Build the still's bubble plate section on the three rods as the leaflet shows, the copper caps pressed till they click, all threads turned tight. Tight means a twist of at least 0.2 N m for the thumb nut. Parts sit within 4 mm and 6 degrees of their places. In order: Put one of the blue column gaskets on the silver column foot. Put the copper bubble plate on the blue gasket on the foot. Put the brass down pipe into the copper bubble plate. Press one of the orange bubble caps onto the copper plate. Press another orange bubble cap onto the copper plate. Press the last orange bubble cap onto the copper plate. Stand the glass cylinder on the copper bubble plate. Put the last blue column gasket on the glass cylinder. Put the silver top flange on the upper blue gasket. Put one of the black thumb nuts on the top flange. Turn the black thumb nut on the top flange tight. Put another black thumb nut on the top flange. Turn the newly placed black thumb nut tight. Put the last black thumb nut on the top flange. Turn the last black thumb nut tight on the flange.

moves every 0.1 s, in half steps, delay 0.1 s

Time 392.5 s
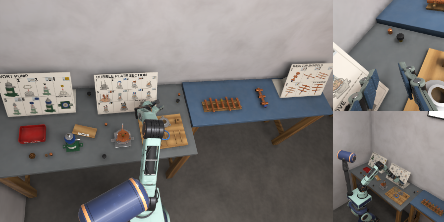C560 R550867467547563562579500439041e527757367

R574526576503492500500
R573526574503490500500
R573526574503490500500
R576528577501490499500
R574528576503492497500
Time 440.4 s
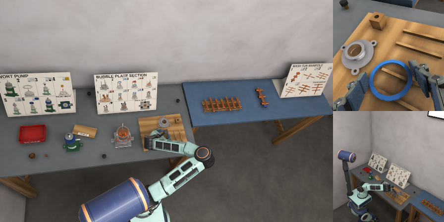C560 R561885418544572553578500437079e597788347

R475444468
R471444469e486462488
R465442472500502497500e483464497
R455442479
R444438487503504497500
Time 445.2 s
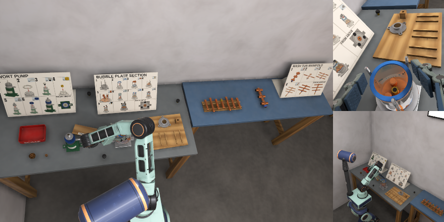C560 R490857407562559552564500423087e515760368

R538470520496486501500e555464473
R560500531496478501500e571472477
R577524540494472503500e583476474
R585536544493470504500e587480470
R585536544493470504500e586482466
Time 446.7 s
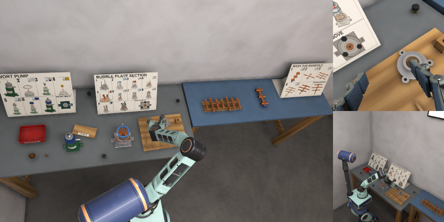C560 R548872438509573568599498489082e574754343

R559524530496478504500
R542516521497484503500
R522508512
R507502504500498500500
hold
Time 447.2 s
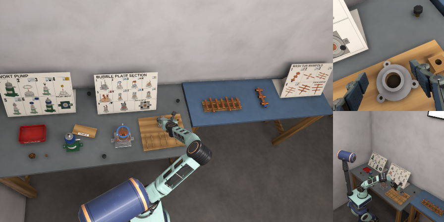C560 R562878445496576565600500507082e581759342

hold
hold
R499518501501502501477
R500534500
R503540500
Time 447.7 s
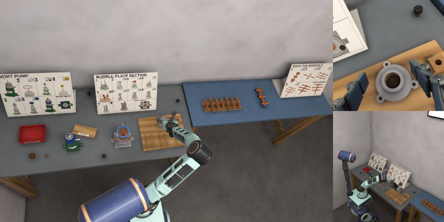C560 R562879445496576565600500507082e583761343

R500530500
R500518500
R500506500
hold
hold
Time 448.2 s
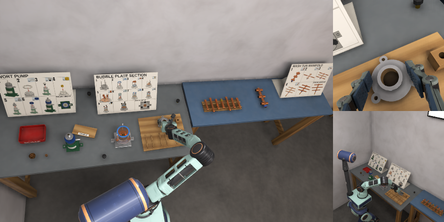C560 R563886445496576565600500506061e587768344

hold
hold
R500500500500502500477
hold
R500500500500500500500
hold
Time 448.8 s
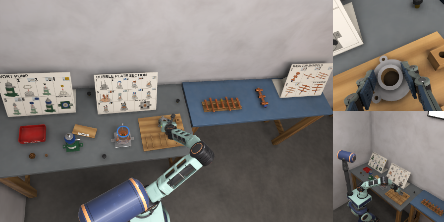C560 R562886445496576565600500505046e587767344

hold
hold
hold
hold
R497474500
R492448497
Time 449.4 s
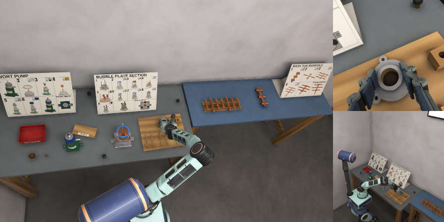C560 R562886444496576565600500505045e587767344

R466438485
R440444471
R422448464500502500500
R415450462
R412452462500502500500
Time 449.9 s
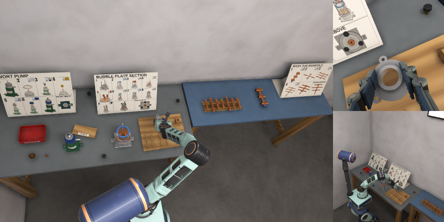C560 R549870438497576565600500505045e576753339

R413452461
R412450462
R415450465499500499500
R413450466499502499500
R412448468
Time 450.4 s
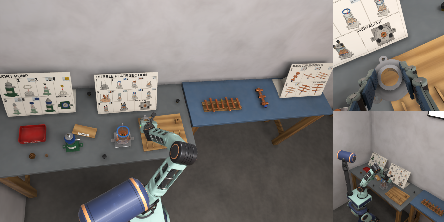C560 R522856427498576565600500503045e551736331

R413450466
R416450464
R419452461500502500500
R428462461
R450486473
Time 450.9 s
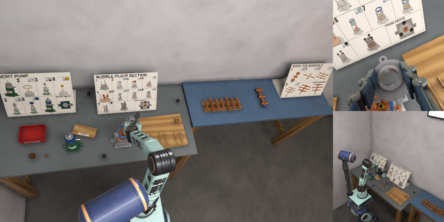C560 R501844417499576565600499502045e533728319

R474510486
R489514497
hold
hold
hold
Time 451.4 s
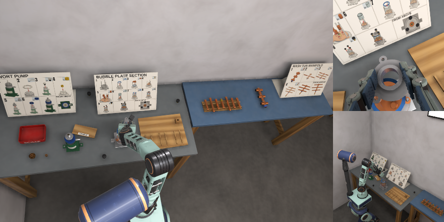C560 R496845414499576565600500502045e530728318

hold
R488498481501500501500
R477500464501502501500
R477502464503502500500
R484506477
R492512488
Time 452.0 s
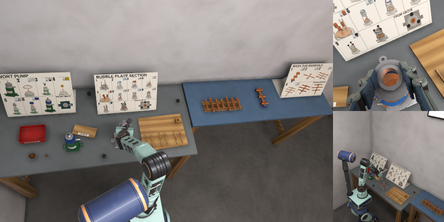C560 R492845409499575566600500501045e527727315

R497514497
R500514500
R500514500
R501516499e519508529
R501518499
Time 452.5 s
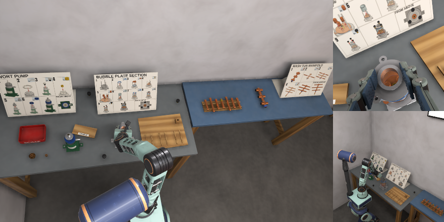C560 R491850407499575566600501501045e531729322

R501518499
R501516499
R500510500
hold
hold
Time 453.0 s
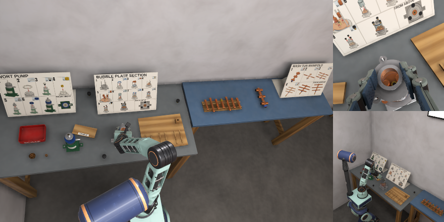C560 R491854407499575566600501501045e533731328

R501500499500500500510
R501500499500500500508
hold
hold
hold
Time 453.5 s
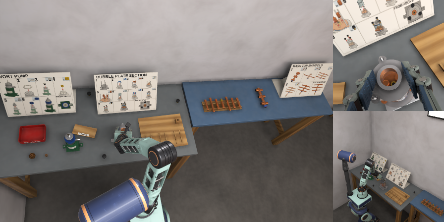C560 R491854407499575566600501501053e533731328

hold
R497474503
R491454508
R467466526503498500500
R443494548506498500500
R429512564506500500500
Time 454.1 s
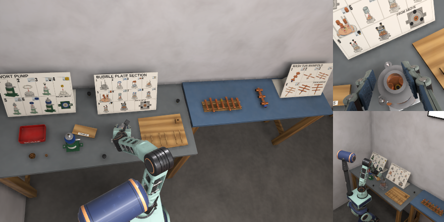C560 R488847409498575567600501502053e530729322

R420514567506500500500
R420514564507498499500
R420516564508498500500
R419516566508498500500e468560583
R419514568508498500500e462562574
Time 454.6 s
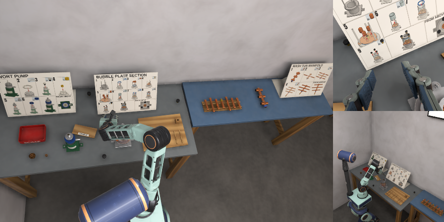C560 R467851427499571570600500502053e528742351

R422514568508498500500
R419514566508496500500
R419514566507498502500
R420514567508498503500
R420514570510498502500
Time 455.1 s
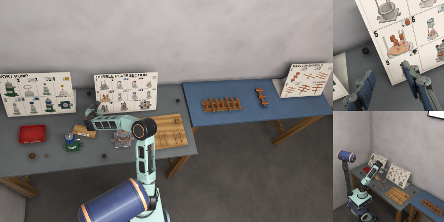C560 R445855445498567574600499503053e515759368

R422516568508496500500
R434520565507496502500
R450524564507498502500
R466526557
R477528552504498502500
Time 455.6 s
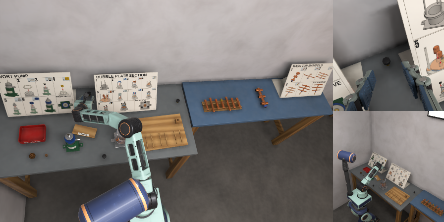C560 R426861462497563577600499504053e500777375

R489530549
R496532548
R496532548
R499532548
R499534548
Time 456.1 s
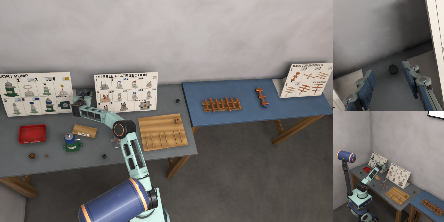C560 R423870475497562578600499504053e494791379

R500534547
R499530542
R499526537
R499514523
R500504508
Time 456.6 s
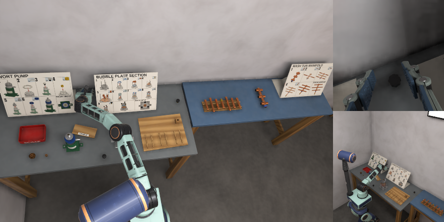C560 R422879487497562578600499504053e489805380

hold
hold
R506516497501500501485
R511530495
R509536497
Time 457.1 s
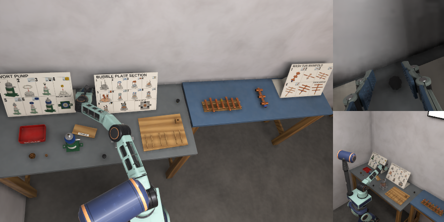C560 R423881488496562579600500505053e489806380

R503532500
R499520499
R500504500
hold
hold
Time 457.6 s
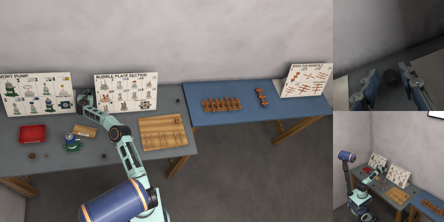C560 R424887487496561579600500505038e489809380

R500500500500500500478
hold
hold
hold
hold
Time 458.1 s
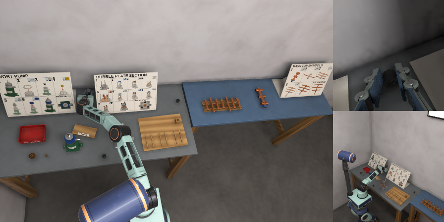C560 R424887487496561579600500505026e489809380

hold
hold
hold
R501482480
R503462459
R504446449
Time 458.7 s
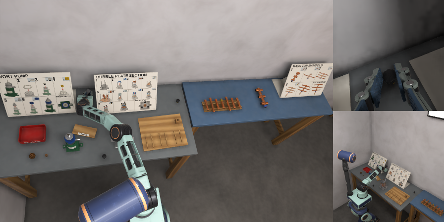C560 R424884485496561579600500505025e490807381

R503448448e527434497
R507450446
R514450445
R527446439500502500500
R542446433499504499500
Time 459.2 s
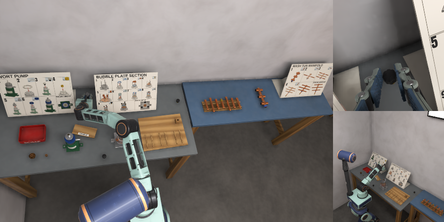C560 R426870470496561579600501505025e497787379

R556448431499506499500
R564448428
R569448427499506499500
R570448426
R569450427499506499500
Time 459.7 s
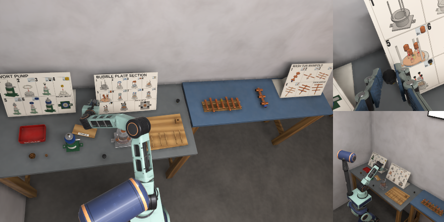C560 R442856450498561580600501502025e510765371

R571452430499506499500
R576456429499508499500e546434438
R581464429499508499500
R588476433499508499500
R591486439499508499500
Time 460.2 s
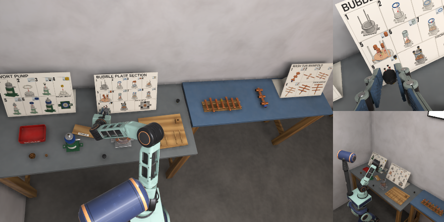C560 R466844430502561580600501496025e524742350

R592498443499510499500
R594506448499510499500
R579512458499508499500
R559512472499508499500
R532508487
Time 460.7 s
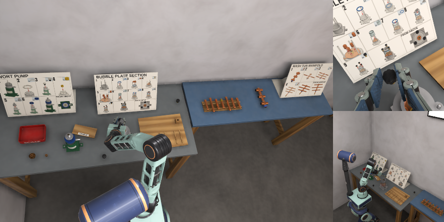C560 R486845418507561579600500490025e529734336

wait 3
R500500500
hold
hold
R500502500
R500506500500500503500
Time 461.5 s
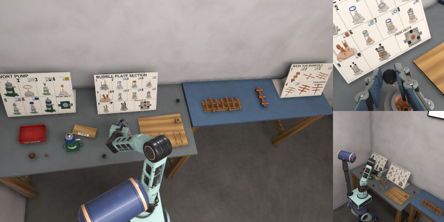C560 R489845417509561579599500489025e529733335

R500508500
R503510500
R500510500
R500510500
R501510501
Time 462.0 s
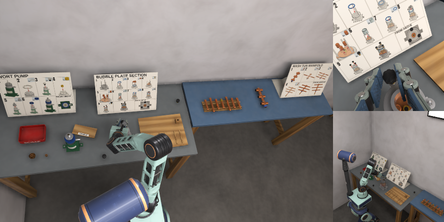C560 R489848417508561579599501489025e530734337

R501510501
R500510500
R503508500
R503508500
hold
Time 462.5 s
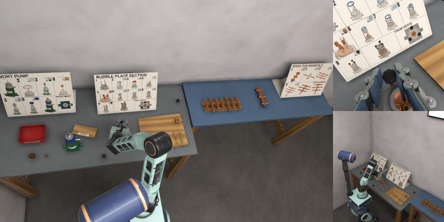C560 R489850417508561579599501489025e530736340

R501500501
hold
hold
hold
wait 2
R501500501500500500518
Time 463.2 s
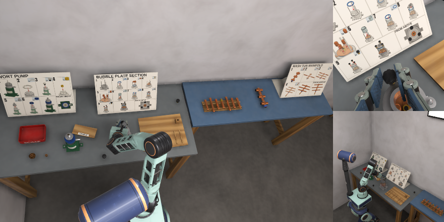C560 R489850417508561579599501489025e530736340

hold
hold
hold
R500500500494496500500
R501500501483486499500
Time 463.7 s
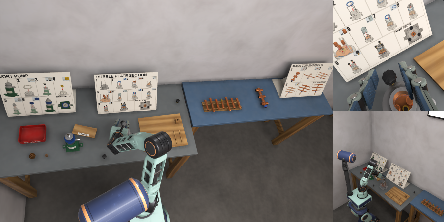C560 R489850417508562578599501489044e530736340

R501498504475480499500
R501498504472478499500
R498498504473478498500
R498496504475478499500
R500496506476478498500e530502502
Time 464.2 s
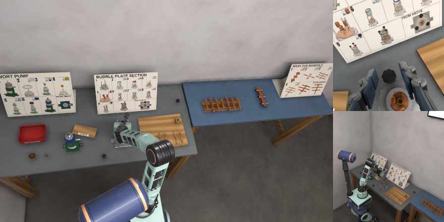C560 R489850418496578562600499507044e532731329

R500496506476478495500
R500500503473476495500
R497502500473476495500
R500502500475476494500
R499502501475476494500
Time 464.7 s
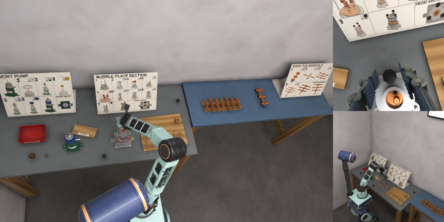C560 R489849419489591540596499528044e545736335

R499502501475476491500
R500502500475476488500
R499504501475476488500
R499504501476476489500
R499506501478478488500
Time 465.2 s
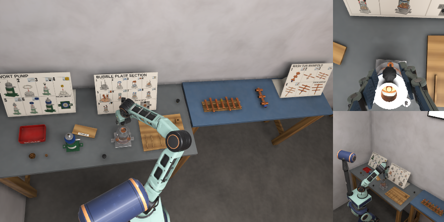C560 R489849419492599515587499550044e554748351

R500506500479478487500
R499504501482482490500
R499502501490490493500
R500500500
hold
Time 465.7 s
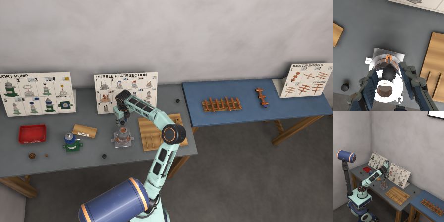C560 R489850419500600499578500563044e551756362

hold
hold
R501502499501500501494
hold
R503502500
R501502501500502500500
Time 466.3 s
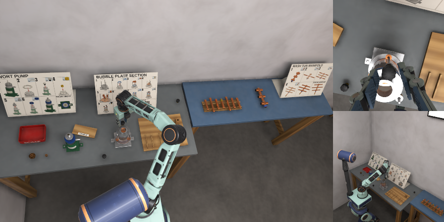C560 R489851419500600500578500562038e551756361

hold
hold
R500500500500500500496
hold
R500500500500496500500
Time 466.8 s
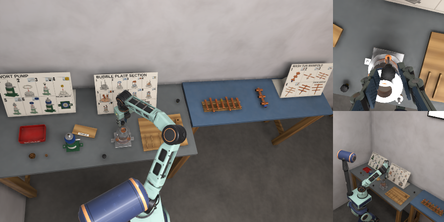C560 R489851419500600500579500562035e551756361

R500498500500484500500
R500498500500468500500
R500500500500438500500
R500500500500408500500e526532516
R500500500500396500500
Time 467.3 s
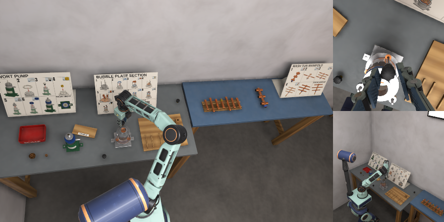C560 R489851419500600500559500581034e553758363

R500500500501392501500
R500500500501392501500
R500500500500394500500
R499500501500394500500
R499500501500394500500
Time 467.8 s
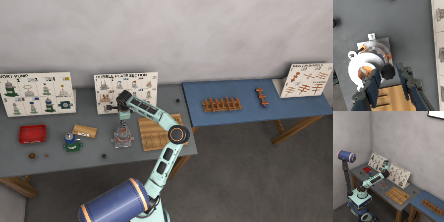C560 R489850419500600500455500589034e561769368

R500500500500394500500e515538516
R500502500500394500500
R500502500500392500500
R500500500500392500500
R500500500501396499500
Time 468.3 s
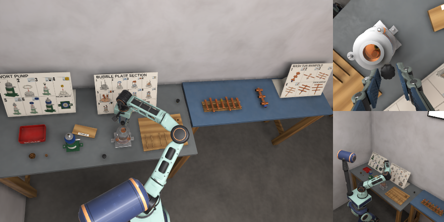C560 R489851419500600500402500518034e564777371

R500500500501398499500e508532512
R499500499500418500500
R500500500500444500500
R500500500500472500500
hold
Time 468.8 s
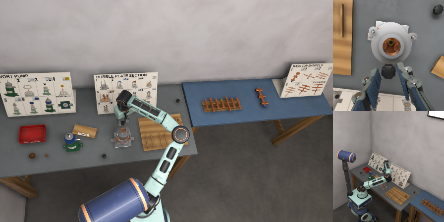C560 R489851419500600500419500441034e565784373

hold
R500500500500502500482
hold
R500500500500500500500
hold
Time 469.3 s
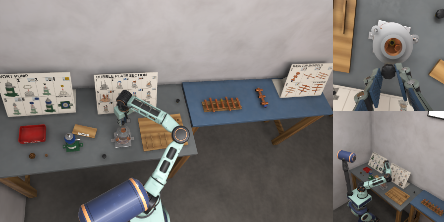C560 R489851419500600500421500438026e565784373

hold
hold
hold
hold
R500502500500516500500
R500502500500536500500
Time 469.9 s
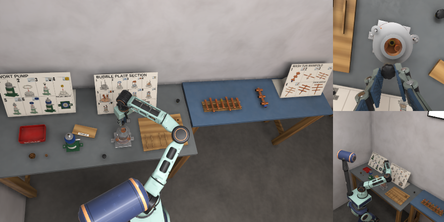C560 R489851419500600500421500439025e565784373

R500502500500566500500
R500504500500594500500
R500504500499606499500e492474491
R500504500499606499500
R500504500500608500500
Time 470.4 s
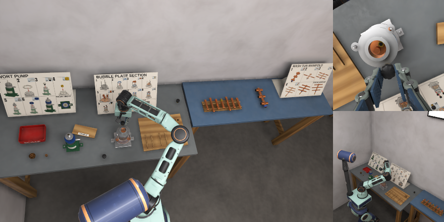C560 R489851419500600500401500512025e564778372

R499504499500608500500
R497504500499608501500e486472488
R497504500499608501500
R497504500500608500500
R497504500499606499500
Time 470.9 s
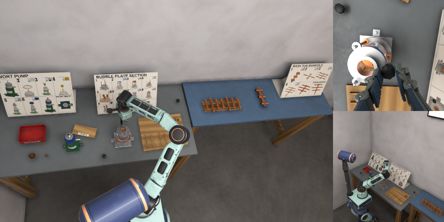C560 R490851419500600500459499591025e561769368

R499504501499608501500e481470488
R499504501500610500500
R497504503499608499500
R497504503497602500500
R497504503499576501500
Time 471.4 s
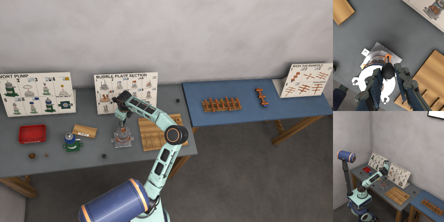C560 R490851419500600500556500583025e555760363

R498504504500550500500
R498504504500538500500
R498504504500536500500e496498498
R498504504500536500500
R498504504499540501500
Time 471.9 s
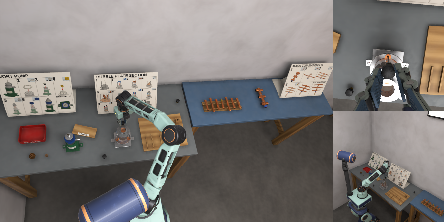C560 R489851419500600500587500549025e551756361

R498504504500566500500
R498504504500592500500
R500504503500606500500
R501504504500608500500
R501504504500608500500
